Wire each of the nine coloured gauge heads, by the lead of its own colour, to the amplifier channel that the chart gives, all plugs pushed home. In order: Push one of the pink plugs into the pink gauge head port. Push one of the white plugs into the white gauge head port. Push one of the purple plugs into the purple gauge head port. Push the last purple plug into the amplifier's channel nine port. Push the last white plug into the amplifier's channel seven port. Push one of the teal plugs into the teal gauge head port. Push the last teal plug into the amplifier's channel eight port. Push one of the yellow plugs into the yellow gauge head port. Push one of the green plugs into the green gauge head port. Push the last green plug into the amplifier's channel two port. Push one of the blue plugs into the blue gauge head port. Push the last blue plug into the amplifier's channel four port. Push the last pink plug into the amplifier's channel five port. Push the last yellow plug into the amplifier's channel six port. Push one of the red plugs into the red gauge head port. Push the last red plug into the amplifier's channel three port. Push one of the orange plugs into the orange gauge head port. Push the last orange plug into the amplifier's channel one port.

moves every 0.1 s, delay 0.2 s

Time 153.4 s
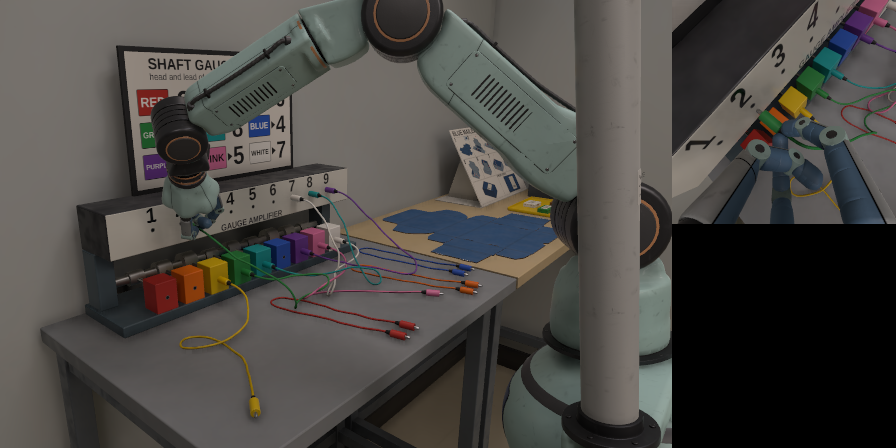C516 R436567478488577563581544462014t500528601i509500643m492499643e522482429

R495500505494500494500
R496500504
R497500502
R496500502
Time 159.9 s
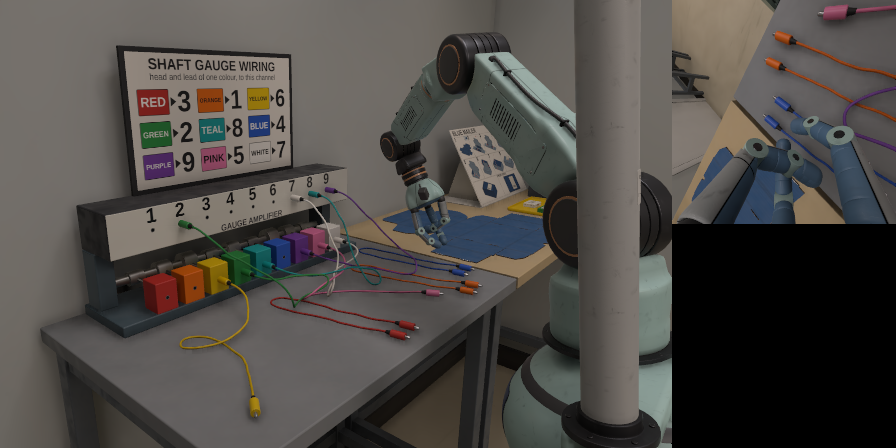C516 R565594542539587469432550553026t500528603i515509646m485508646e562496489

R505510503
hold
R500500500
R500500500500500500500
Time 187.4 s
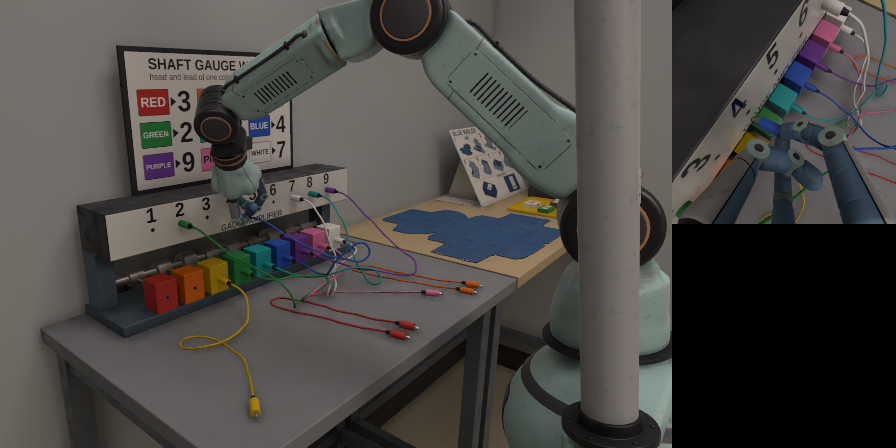C516 R455568502505583556580530448013t500528600i506499641m491503643e527481441

hold
R499500501
hold
hold
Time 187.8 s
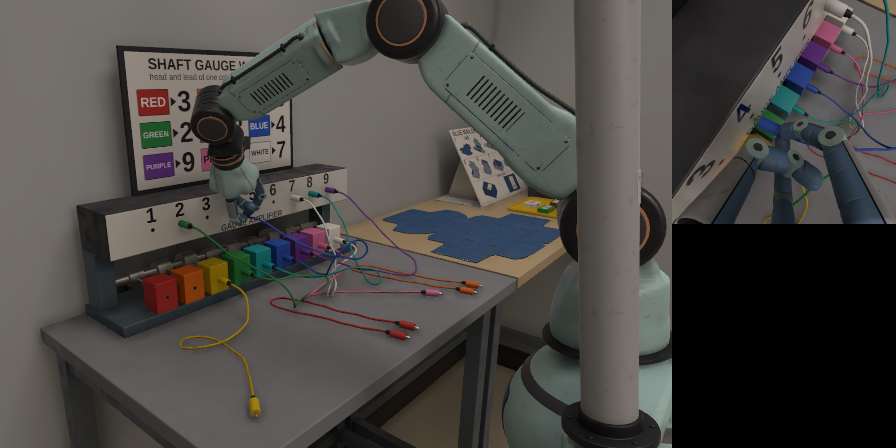C516 R454568503506583556579530447013t500528600i506499641m491503643e526482442

R502500498
R504499496501500501500
R505497496505500505500
R504497497507501508500
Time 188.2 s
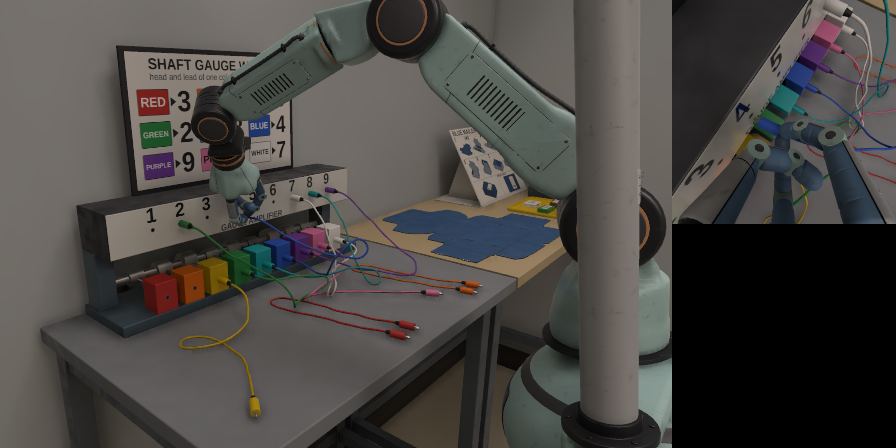C516 R454568503506583556579530447013t500528600i506499641m491503643e526482442

R501498500505500505500
R498499502502500502500
R496500503
R496500503
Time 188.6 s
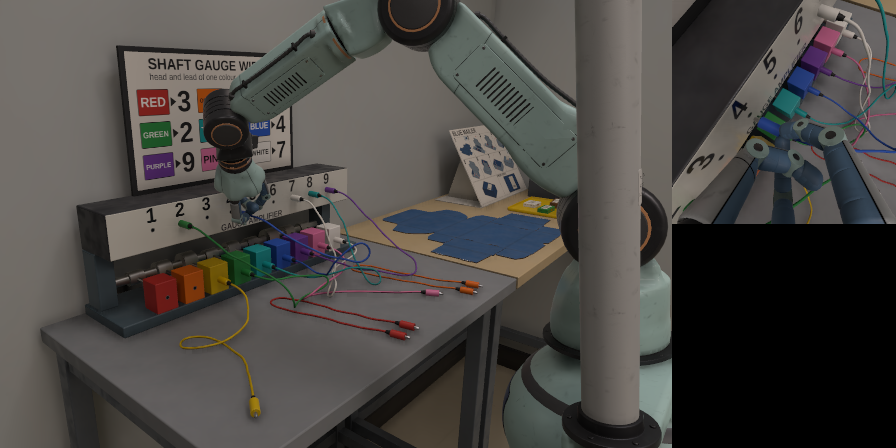C516 R455567502500579562576540449013t500528600i506499641m491503643e529478440

hold
R499500501
hold
hold
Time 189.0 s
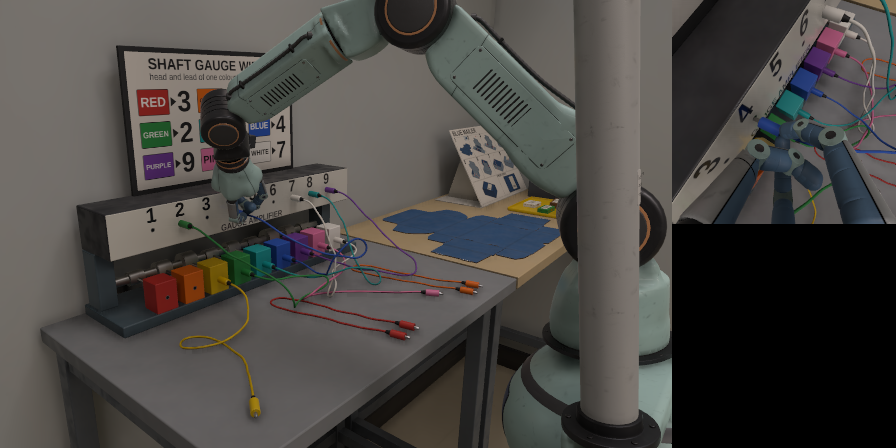C516 R454567503500579562576540449013t500527600i506499641m491503643e528479440

R506500495
R511500491
R508499493
R503499497
hold
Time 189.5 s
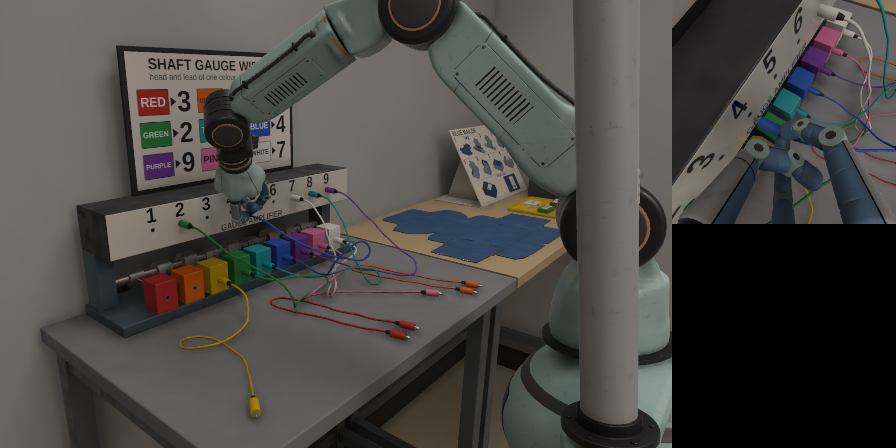C516 R455567502499579562576541449013t500528600i507499641m491503643e530477439

R500501500
hold
R498501501500503500500
R494502502500508500500
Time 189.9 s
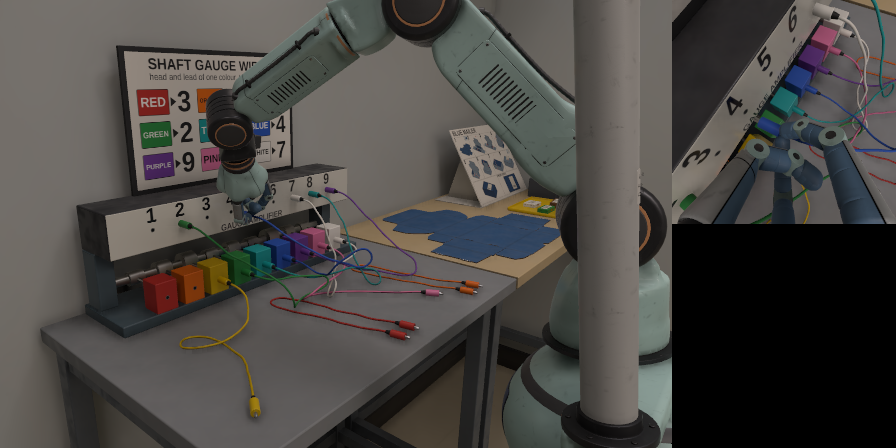C516 R457566501499579562576540449013t500527600i507499641m491503643e531476439

R491502503500509501500
R491501504
R494499504501501500500
R496499504
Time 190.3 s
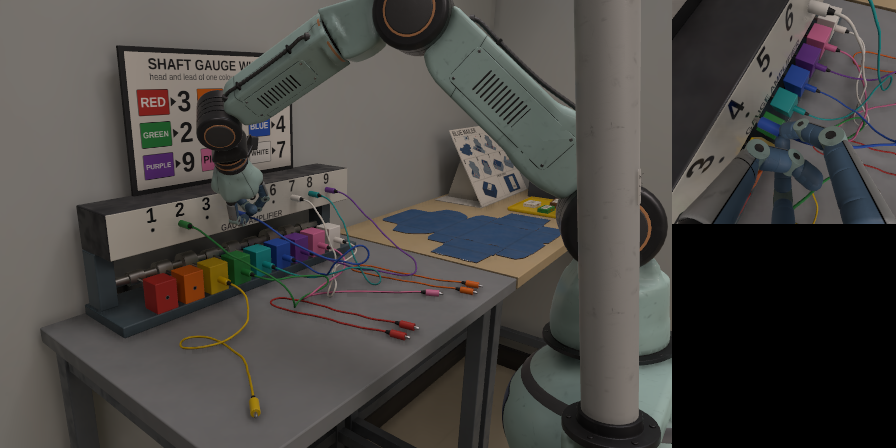C516 R455567501504579562572541444013t500528600i507499641m491503643e527480440

R497500503
hold
R499500501
hold
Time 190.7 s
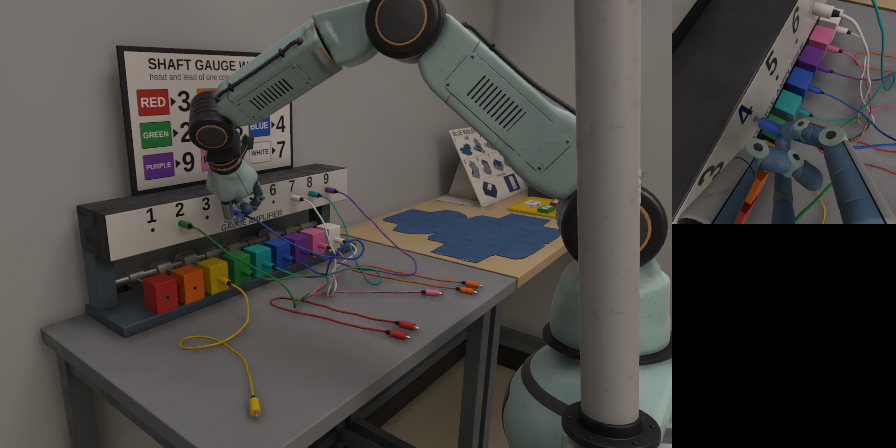C516 R453567503505578562571541442013t500528600i507500641m491503643e525482440

hold
R497500502
R495499504
hold
R497500502
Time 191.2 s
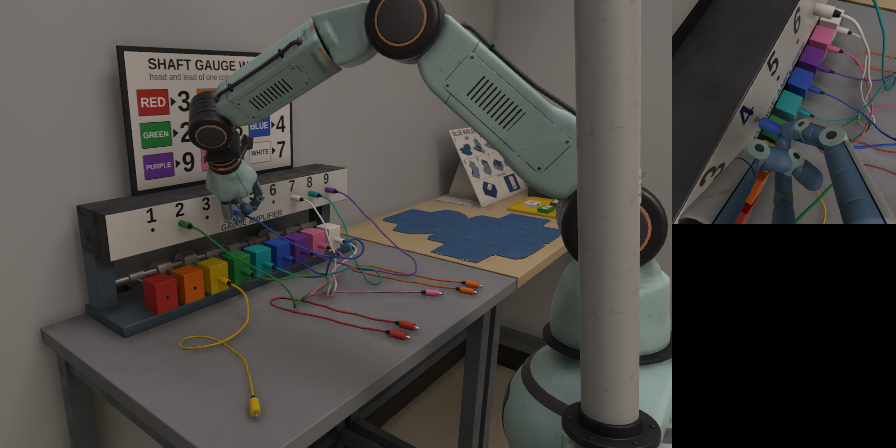C516 R453567503505578562571541442013t500528600i507501642m491504643e525483440

hold
hold
hold
R498499502
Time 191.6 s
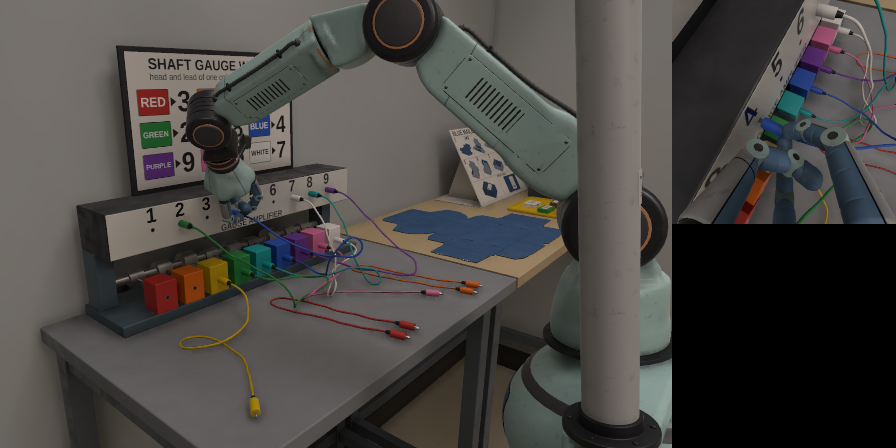C516 R452567503506578562571541442014t500528600i507502642m492506643e524483441

R498498502
R496497503
R493498505
R492499506
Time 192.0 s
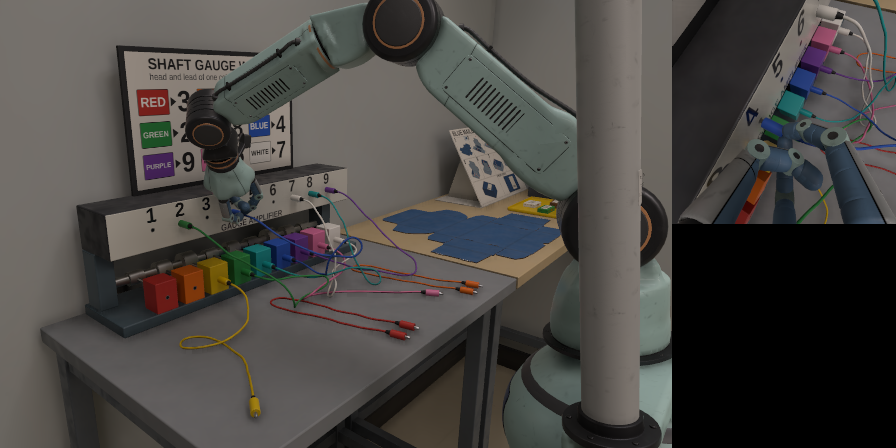C516 R452566504506578562571541442014t500527600i507503642m492506643e524483441

R493500507
hold
hold
R500501500t500500501
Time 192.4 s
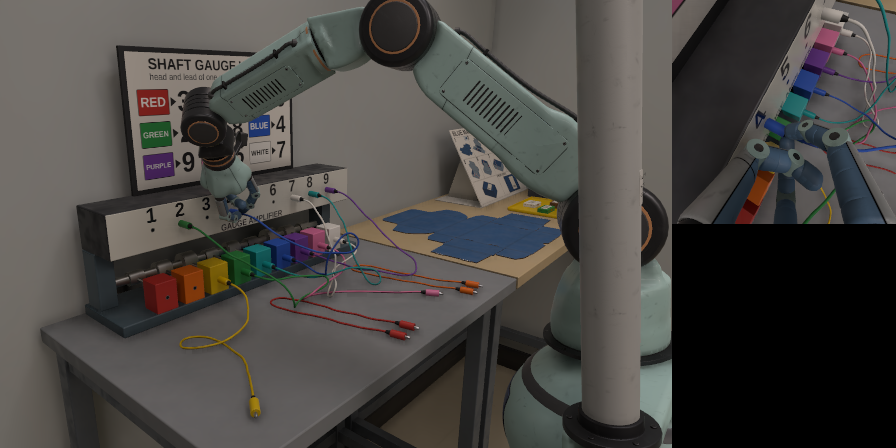C516 R450566505506578562571541442017t500528600i508505643m492509644e523485441

R504502498t500501502i487493491
R504502498t500501502
Ri487498493m511495493
hold
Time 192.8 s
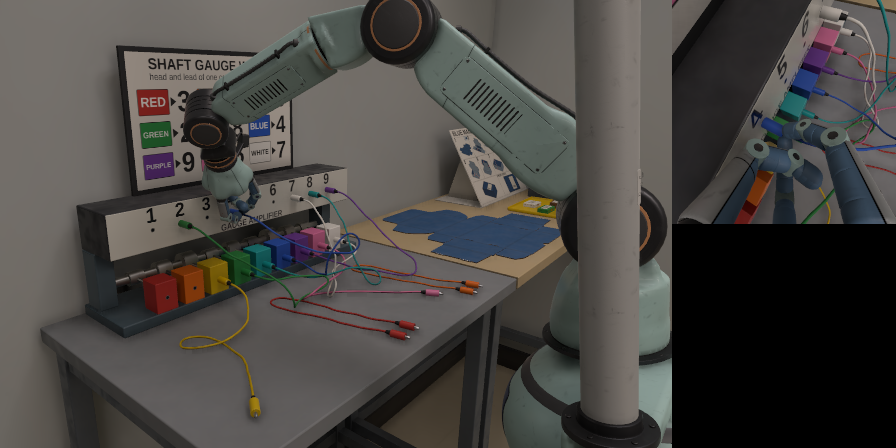C516 R451566504505578562571541442014t500528602i507501642m491505643e524484441

hold
Rt500499498i508505501m493504499
Ri507504499
Ri507504499m493504499
Ri509506503m493504502
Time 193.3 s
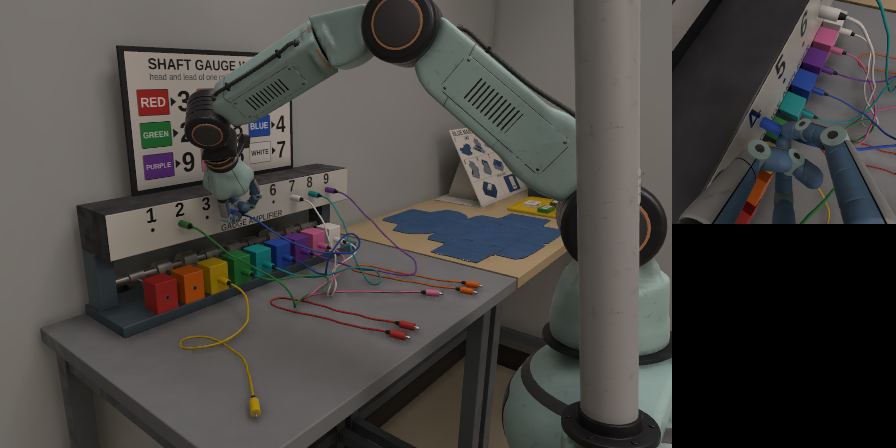C516 R451566504505578562571541442017t500528601i509502641m490505641e524483441

Rt500500501i504504504m498502503
Rt500501502i500502504m502499503
Ri498501503
Rm502499502
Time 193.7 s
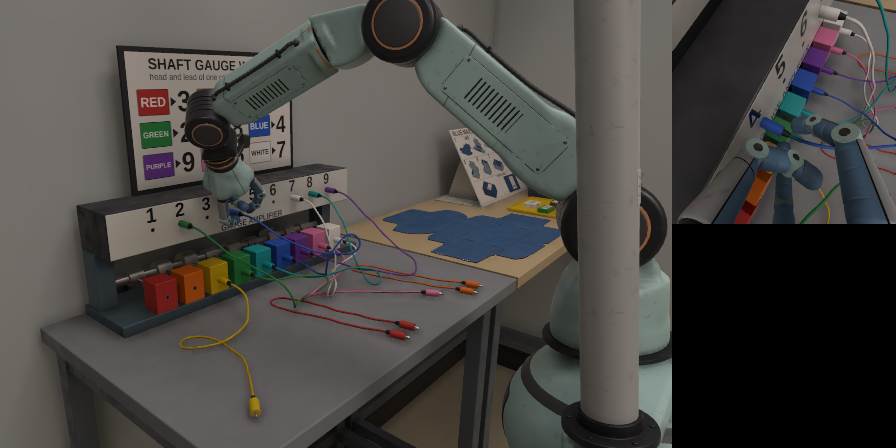C516 R451566504505578562571541442029t500528601i517508644m483510644e524483441

hold
hold
R507496494
R515492488500501500500
R525489482499505501500
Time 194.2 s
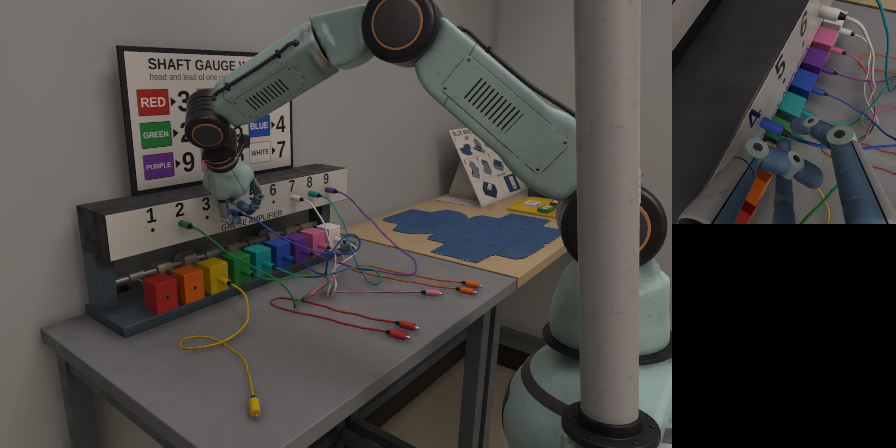C516 R451566504505578562571541442026t500529602i515508646m485508646e524483441

R534490479498511502500
R540494481496520505500
R543499485494528508500
R543504491494532511500
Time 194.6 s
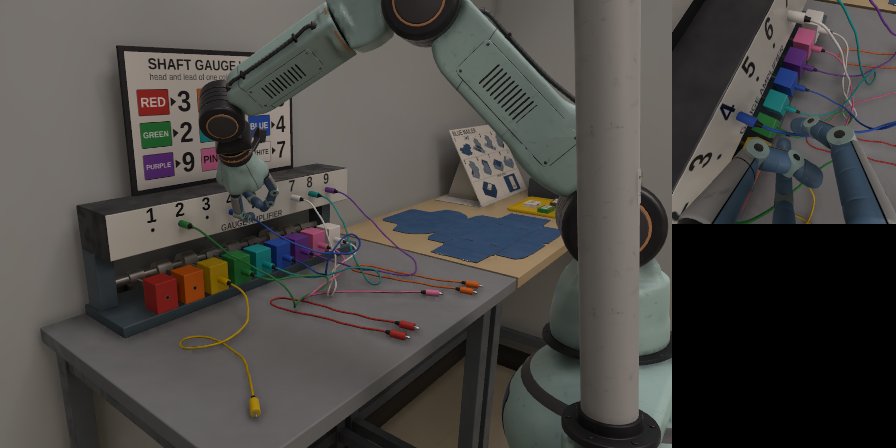C516 R461563497508579561565542437026t500529602i515508646m485508646e531475437

R543507494495533512500
R543509497497533513500
R541510500499532514500
R541512502501533513500
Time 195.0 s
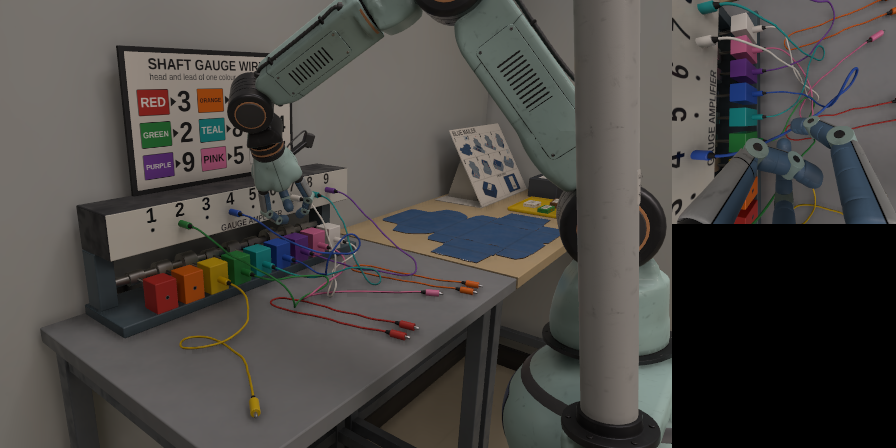C516 R478564493518585550530543415026t500529602i515509646m485508646e541469437

R540514503503533512500
R539515504504533509500
R540516505504533506500
R541519507504534503500
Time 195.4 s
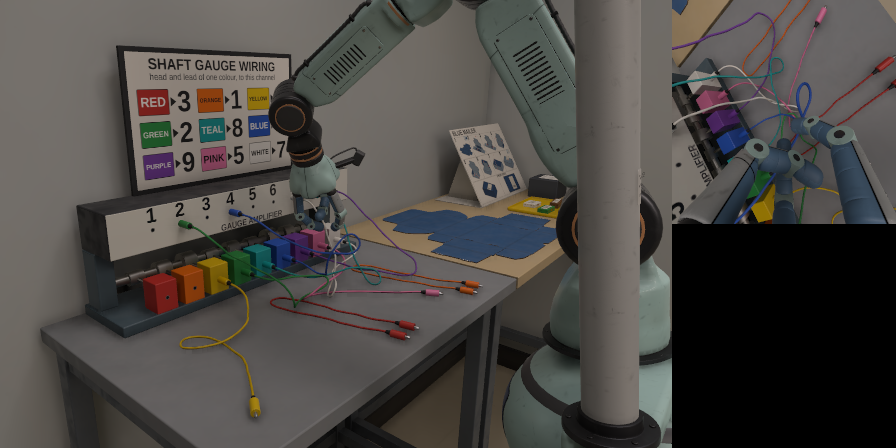C516 R498569493522589539472544415026t500529602i515509646m485508646e549464438

R540521509503534500500
R539522510502534499500
R540524510501534498500
R540527511501532497500
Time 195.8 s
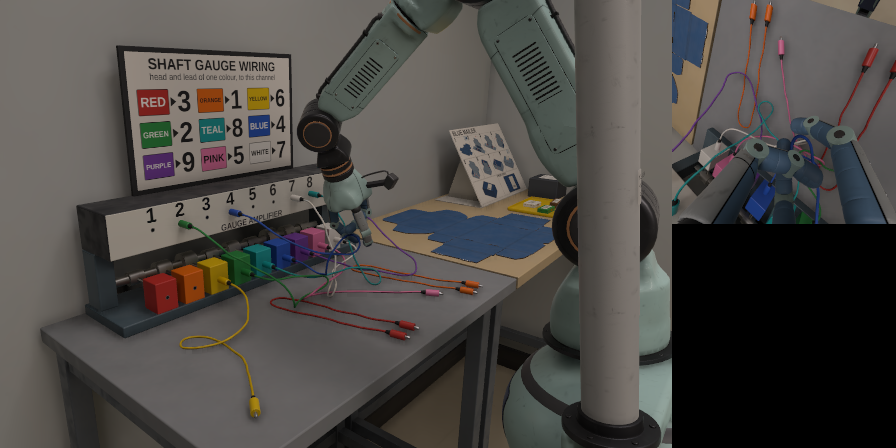C516 R516577496535589529432546442026t500529602i515509646m485508646e550465442

R540530512501531497500
R534529511500527498500
R527528509500522499500
R519526506500514499500
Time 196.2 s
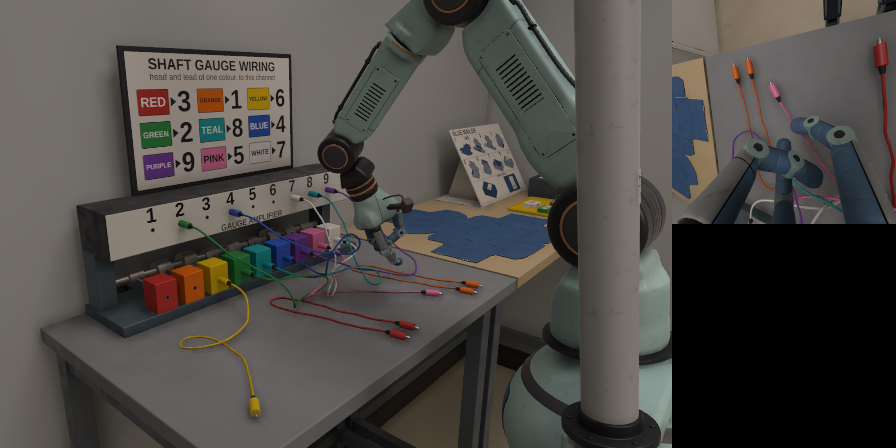C516 R532587499547588513416548477026t500529602i515509646m485508646e548471453

R511520503500506499500
R505511501
hold
hold
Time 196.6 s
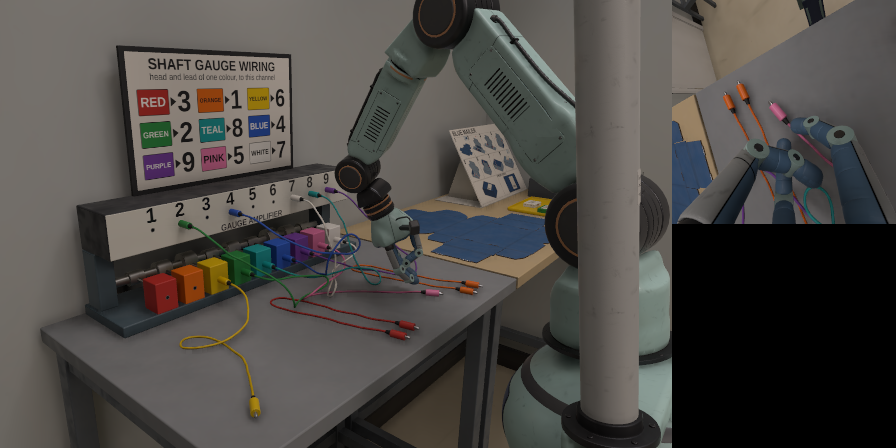C516 R543600503550587498413550502026t500529602i515509646m485508646e546477462

hold
R502502501500505500500
R504504502500510500500
R505505504500512500500
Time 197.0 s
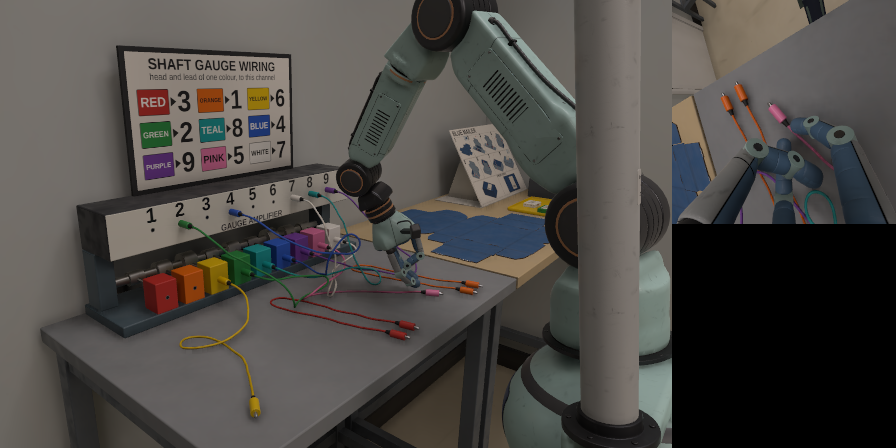C516 R544601503550587499413550502026t500529602i515508646m485508646e546478463

R505505503501511500500
R506507501500507500500
R506508499
R505508499
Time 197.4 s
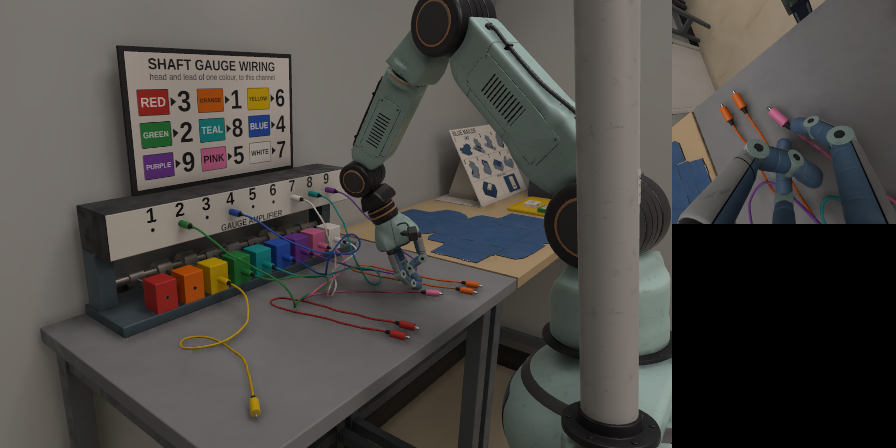C516 R545603504549586491415550516026t500529602i515509646m485508646e547480466

R503508500
R501508500
R500507500
R500504500
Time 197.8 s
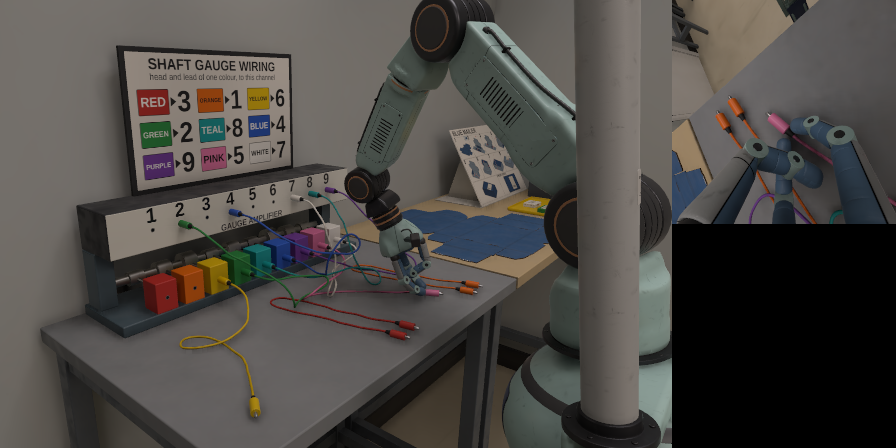C516 R548606503549587490415550517026t500529602i515509646m485508646e547482468

Ri500502501m500502501
Ri500504502m499504502
R500502499i500506502m499505503
Ri491499500m509498500
Ri484493491m515493491
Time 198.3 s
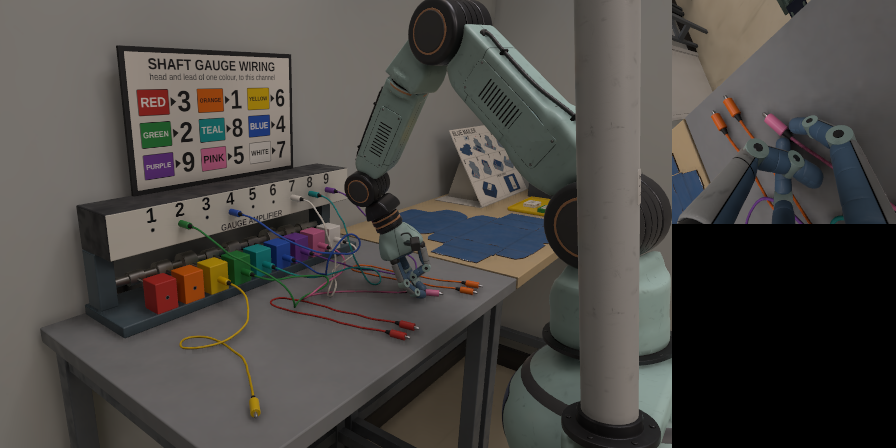C516 R547608503549587490415550517025t500529602i515507646m486507646e546483469

Ri487494492m513494492
Ri492497494m509497494
Ri493501497m509501496
R500500500
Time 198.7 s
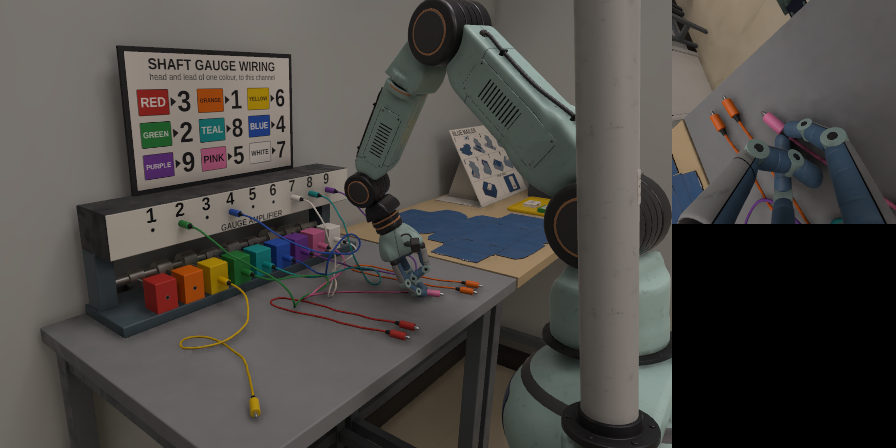C516 R547608503549587490415550517015t500529602i508503644m491502644e546483469

Rt500499498m509500496
Rm509498495
hold
hold
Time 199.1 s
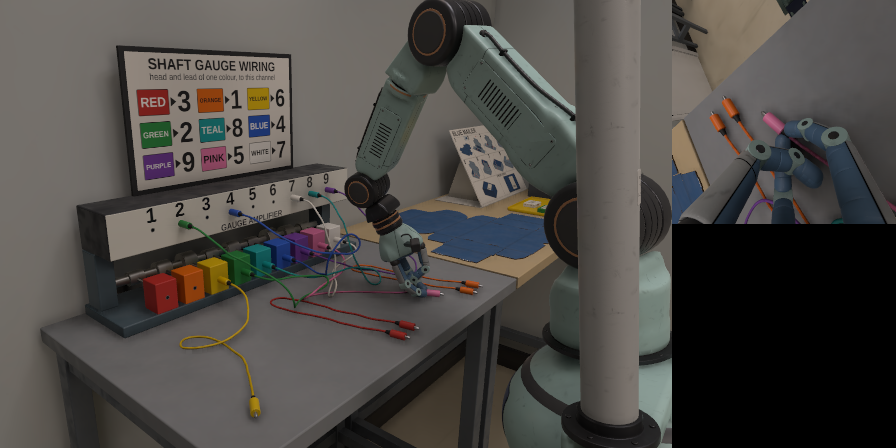C516 R547608503549587490415550517016t500528602i509504644m491503644e546483469

hold
Ri485493490m515494490
Rt500500501
Rt500501502i486494491m514495491
